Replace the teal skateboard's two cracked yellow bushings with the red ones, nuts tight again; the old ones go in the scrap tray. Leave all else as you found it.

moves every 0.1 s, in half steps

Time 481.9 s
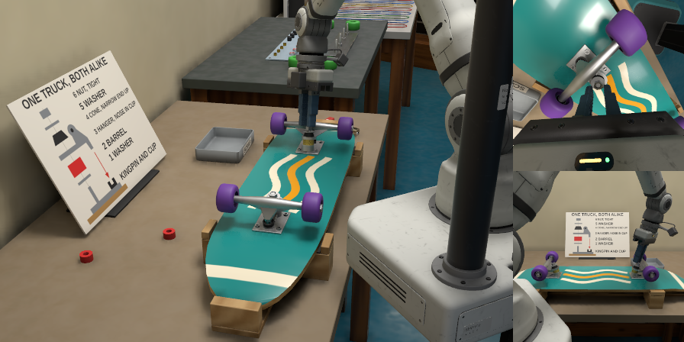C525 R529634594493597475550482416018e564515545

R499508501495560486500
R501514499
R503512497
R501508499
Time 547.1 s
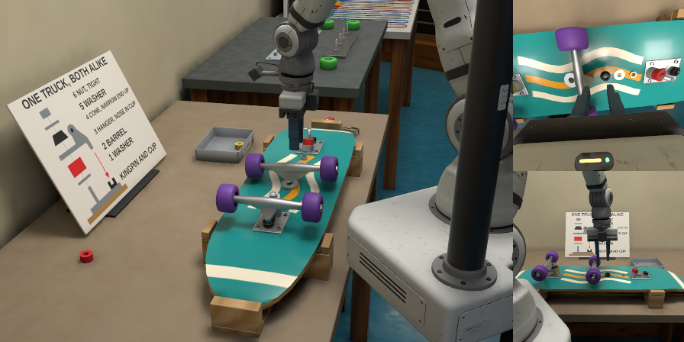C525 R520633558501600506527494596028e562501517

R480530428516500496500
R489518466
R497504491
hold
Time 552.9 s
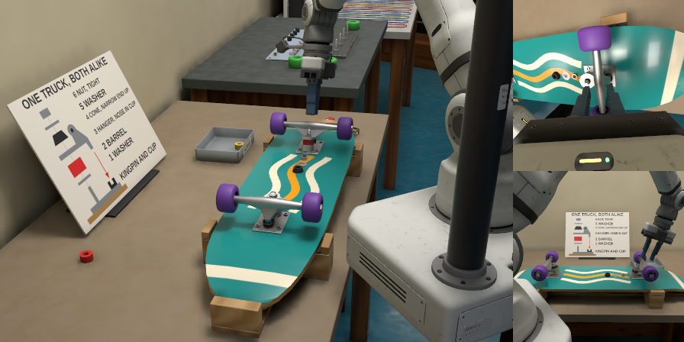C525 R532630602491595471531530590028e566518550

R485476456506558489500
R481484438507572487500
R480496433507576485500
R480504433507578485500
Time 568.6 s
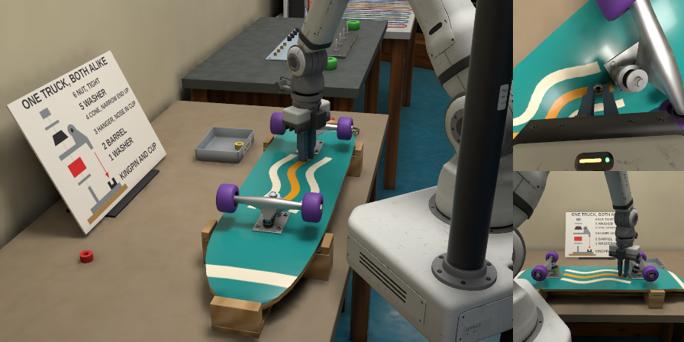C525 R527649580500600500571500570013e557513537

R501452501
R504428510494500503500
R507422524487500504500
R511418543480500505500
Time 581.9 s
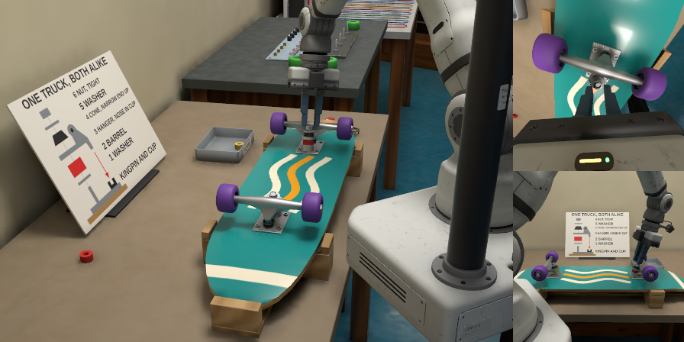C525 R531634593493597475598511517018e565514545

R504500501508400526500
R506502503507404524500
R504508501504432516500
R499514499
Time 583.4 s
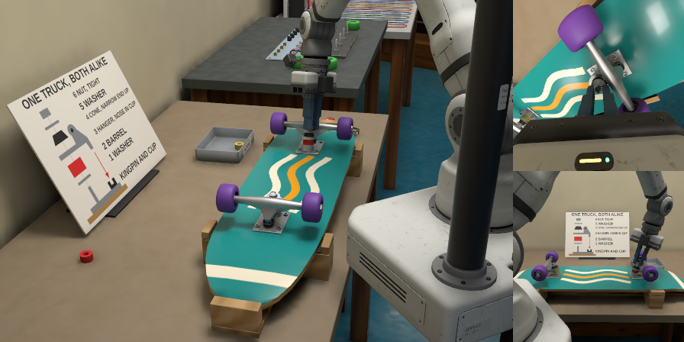C525 R531636593493597475571522567013e565515546

R499500499495558486504
R496498499492596477500
R496498499492614472500
R494500500492616472500
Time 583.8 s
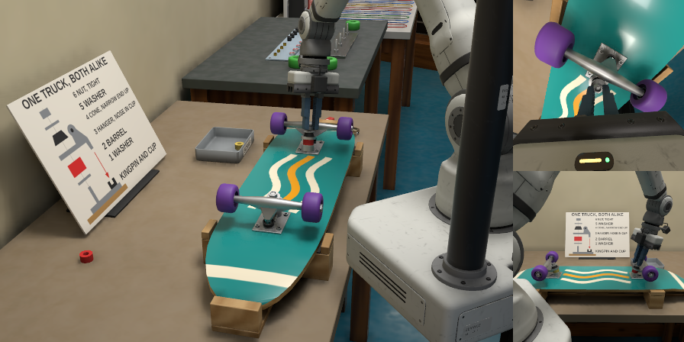C525 R530636593493597475598511518013e564515545

R494500500492616472500
R496500501490616473500
R494500503490616473500
R496500504490616473500
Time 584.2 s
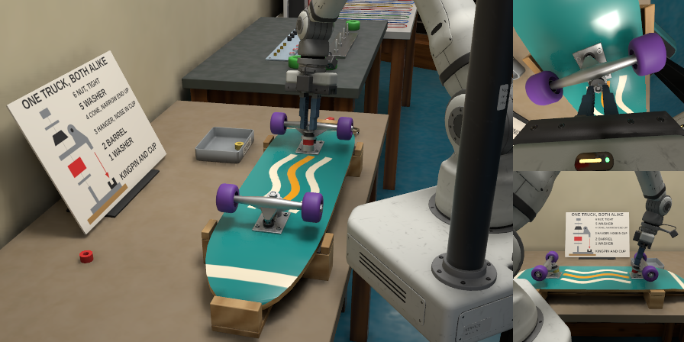C525 R529636593493597475580491441013e564516546

R496500504490616470500
R499500504493598476500
R500500503496558487500
R500500500499520496510
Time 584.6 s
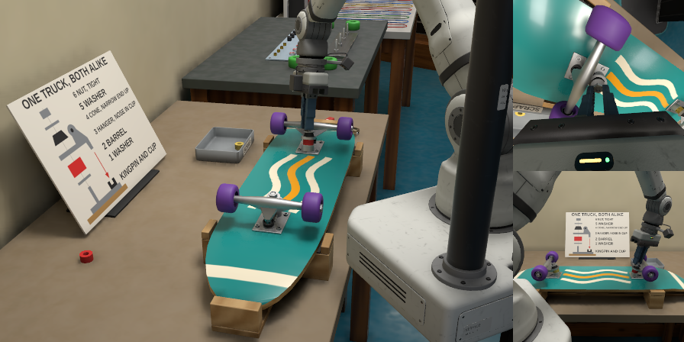C525 R529636594493597475526478406013e563516546

R500500500500502500504
R500500500500500500500
hold
R500496500500488503500
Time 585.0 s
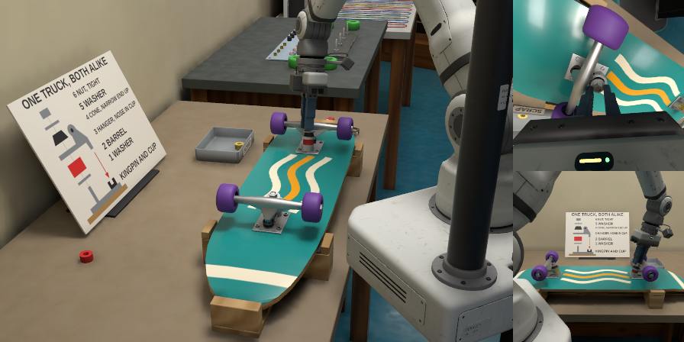C525 R529636594493597475525477406017e563516546

R500488500504458510500
R501484499507430518500
R501488496508412523500
R504494496507404524500
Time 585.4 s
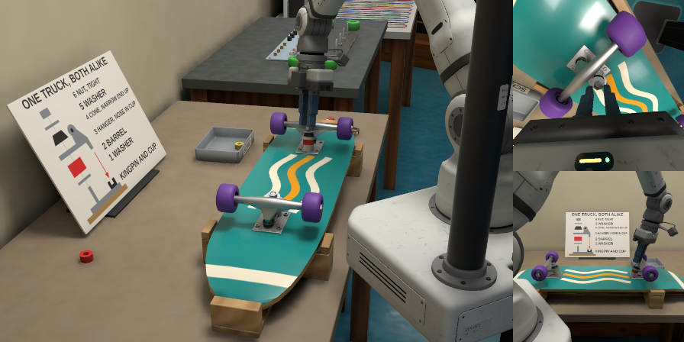C525 R529634594493597475556483419017e564515545

R504498496507400524500
R506500497508400526500
R506500497508400526500
R507500499508402526500
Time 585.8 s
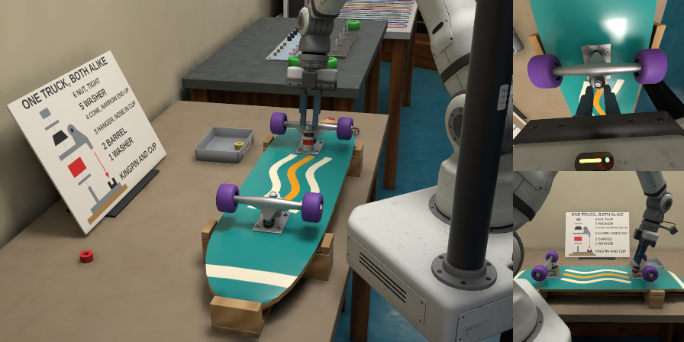C525 R530634593493597475598503482017e565514545

R506500500508402523500
R507500502510402524500
R506500503508400526500
R504504501507414521500
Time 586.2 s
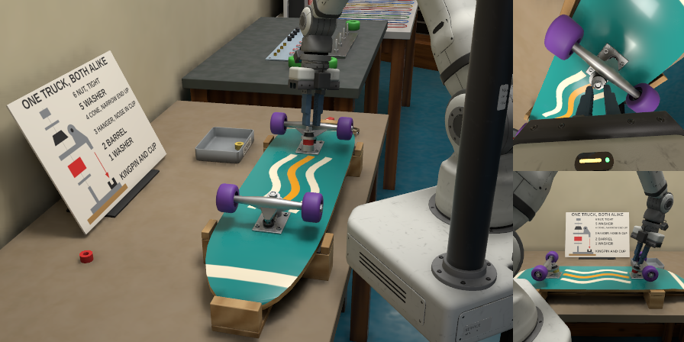C525 R531634593493597475585519549017e565514545

R500512500503450511500
R497516497501484504493
R499510499500498500500
hold
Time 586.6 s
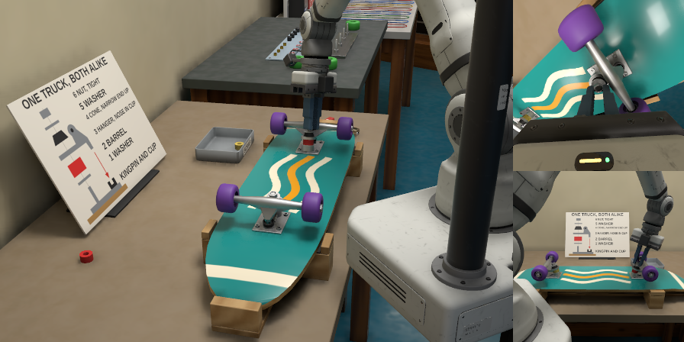C525 R531636593493597475571523567014e565515546

R500500500500500500495
R500500500499518496500
R499500499496558484500
R496500499493596476500
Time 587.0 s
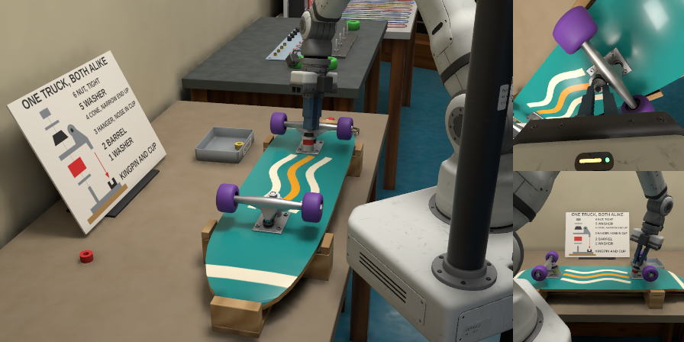C525 R531636593493597475582520554013e565515546

R496500499492614472500
R494500500490616470500
R494500500490616470500
R496500501490616473500
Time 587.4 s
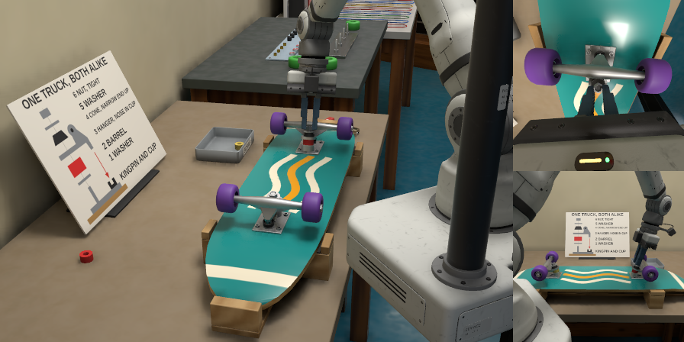C525 R530636593494597475597501477013e564516545

R494502503490616473500
R496502504492616472500
R497502506490616470500
R499502504493598476500
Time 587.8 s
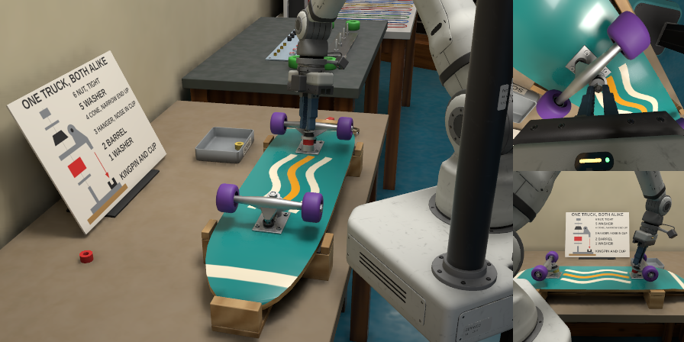C525 R529636593493597475549481415013e563516546

R500502503496558487500
R500500500499520496510
R500500500500502500505
hold
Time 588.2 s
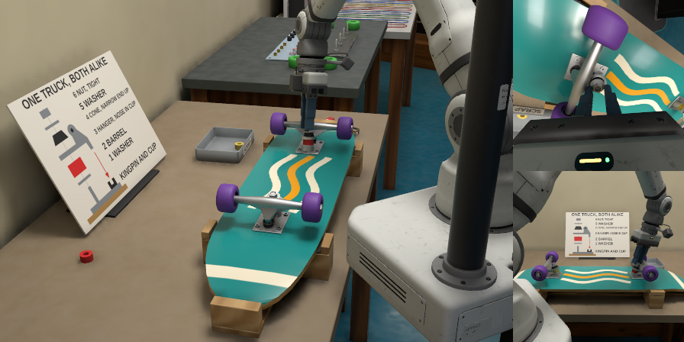C525 R529636594493597475525477406020e563516546

hold
R500498500500488503500
R500490500504460510500
R501484499505430517500
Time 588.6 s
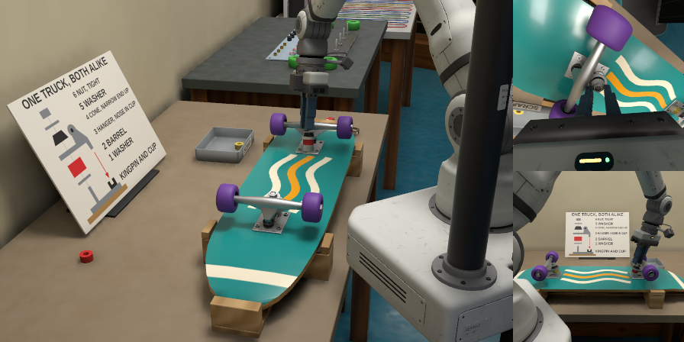C525 R529636594493597475536479409018e564516546

R501486496508410523500
R504494496507404524500
R504500496507402524500
R506500497507402524500
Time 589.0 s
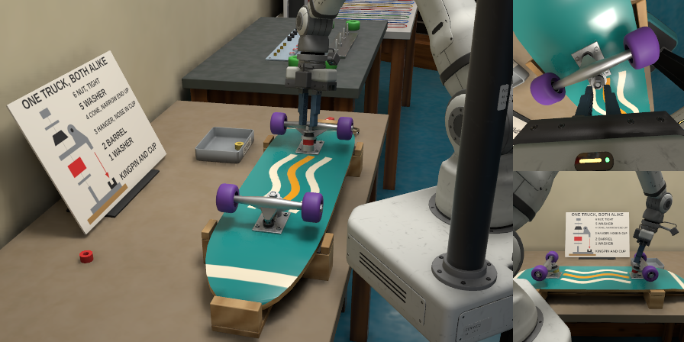C525 R529634593493597475581491442018e564515545

R506500497508400526500
R507500499508400526500
R507500502508400526500
R507500502508402526500
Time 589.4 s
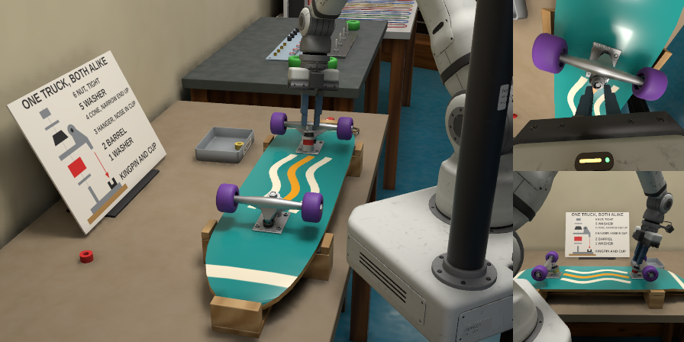C525 R531634593493597475598512517018e565514545

R506500503508402526500
R504504501507416521500
R500512500504450510500
R499516499503482503492
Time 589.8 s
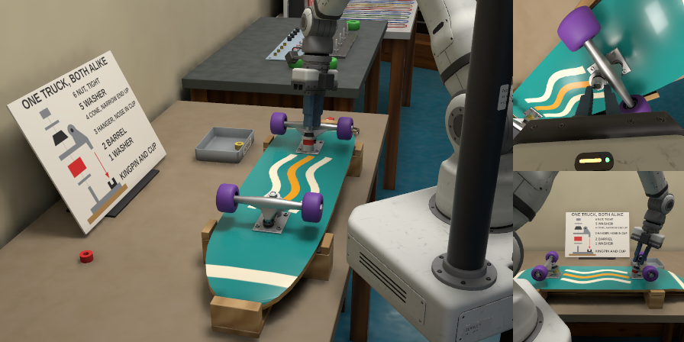C525 R532635593492597475573522564018e565515545

hold
hold
R499502501500502500495
R497502500499518496500
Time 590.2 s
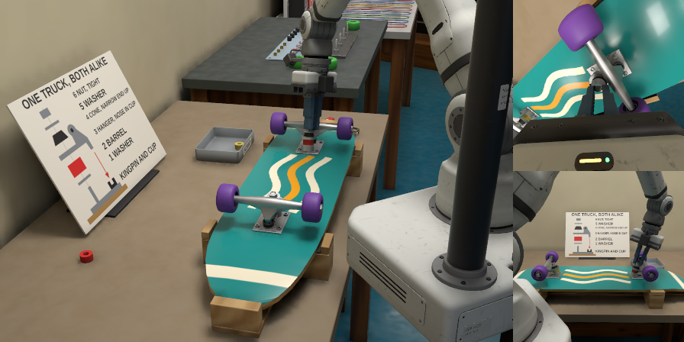C525 R531636593493597475571522567013e565515546

R496502499495560486500
R494502497493596476500
R493502498492614472500
R494502500489618472500
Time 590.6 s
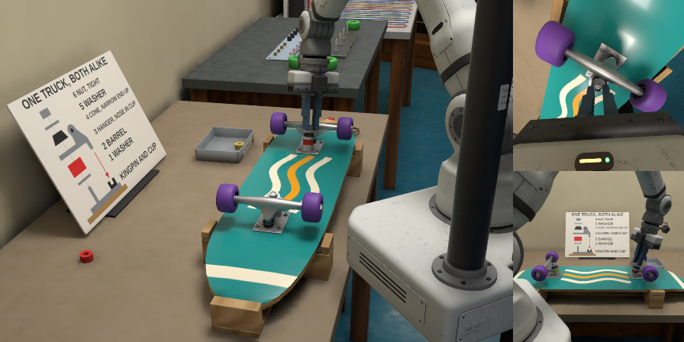C525 R531636593493597476598511519013e564515545

R493502501489618472500
R494504503490618470500
R496504504492618472500
R496504504492618472500
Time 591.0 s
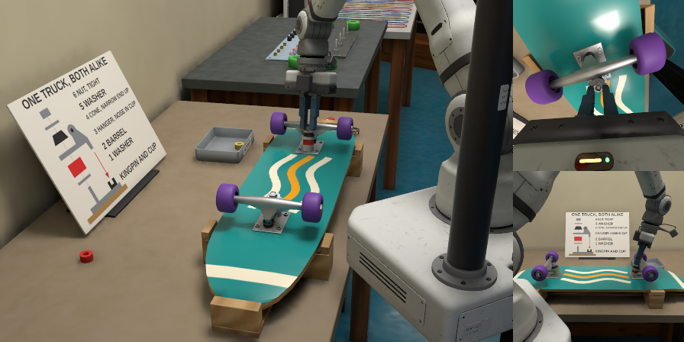C525 R529636593493597475581491442013e564516546

R497504506492618472500
R499504504492602474500
R500504503496560484500
hold
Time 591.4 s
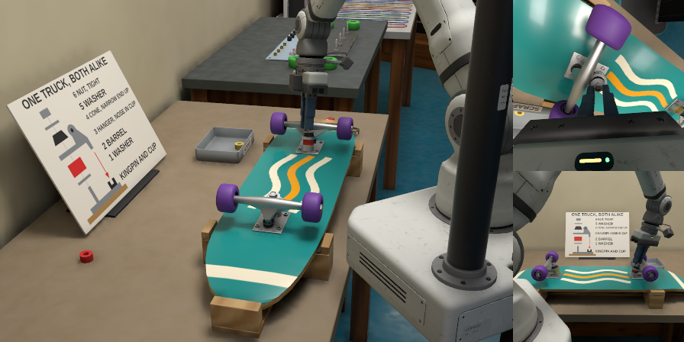C525 R529636594493597475529478407013e563516546

R503502500500504500500
hold
hold
R500500500500500500500
hold
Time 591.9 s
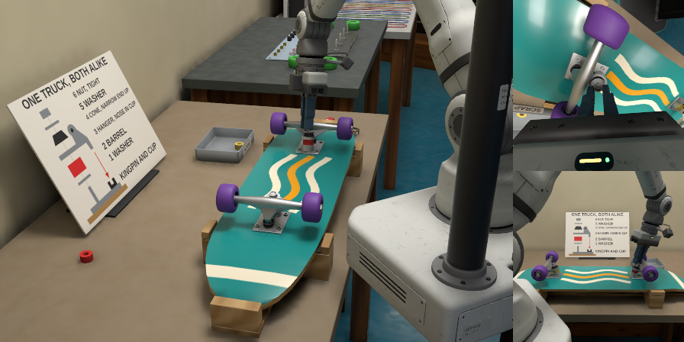C525 R529636594493597475526477406013e563516546

hold
hold
R500500500500500500510
R500500500500500500505
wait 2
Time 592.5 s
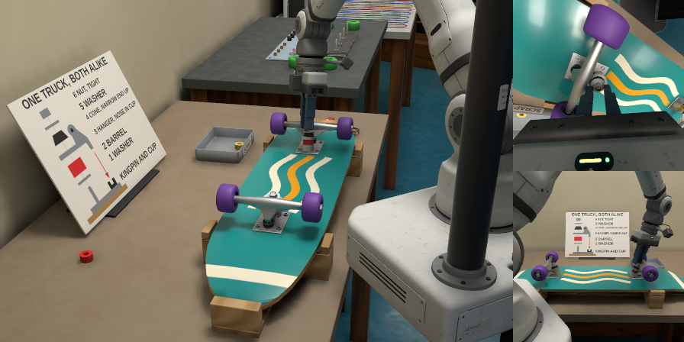C525 R529636594493597475526477406018e563516546

hold
R500494500501482504500
R501488499504452513500
R503486497508424520500
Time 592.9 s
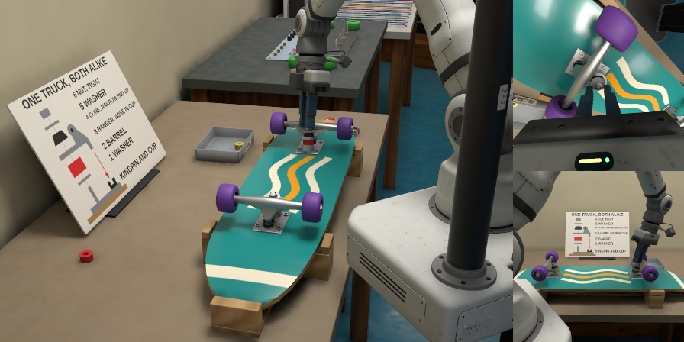C525 R529635594493597475546481414018e564516546

R504492496508408523500
R504496496507402524500
R504500496507402524500
R506500497508402526500
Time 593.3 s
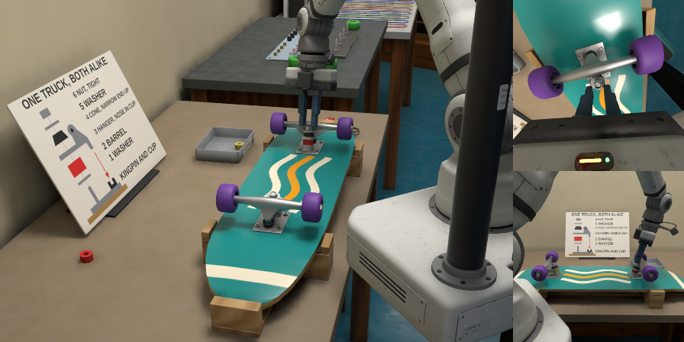C525 R530634593493597475592497462018e564515545

R507500499508400526500
R506500500508400526500
R506500500507400524500
R507500502507402524500
